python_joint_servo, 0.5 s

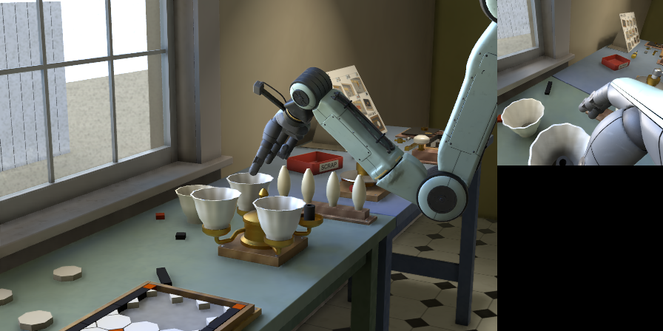R joints 20 10 124 -37 -100 79, 526 -286 982, 47 -15 -87, -29 -96 1, 115, tips 19 -13 147, 31 125 149, 8 126 150, -13 48 79. Torso joints 644. Base. Camera 712 1388 1377, -9 -97 -23, -100 10 0
arm.servo_j([0.346, 0.173, 2.159, -0.639, -1.745, 1.387])
arm.gripper.move(0.115)
arm.move_thumb(0.019, -0.013, 0.147)
arm.move_index(0.031, 0.125, 0.149)
arm.move_middle(0.008, 0.126, 0.150)
arm.move_ring(-0.013, 0.048, 0.079)
torso.move(0.644)
base.move(0.000, 0.000, 0.000)

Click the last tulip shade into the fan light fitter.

arm.servo_j([0.376, 0.252, 2.074, -0.632, -1.736, 1.384])
arm.move_thumb(0.019, -0.013, 0.148)
arm.move_middle(0.008, 0.126, 0.149)
